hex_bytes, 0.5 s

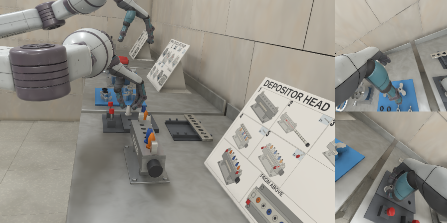R -122 340 1162, 0 100 0, 98 0 22, 22, tips 22 38 152, 34 79 154, 9 80 154. L -125 101 1351, 0 100 0, -85 0 -53, 119, tips 21 13 152, 30 -130 154, 6 -130 154. Camera 399, 3 29 96, 100 -9 0

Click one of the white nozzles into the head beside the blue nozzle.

8088008AD800800800C807FC78581F80583481780382D8187FF800800800800800000800800800800800800800800800
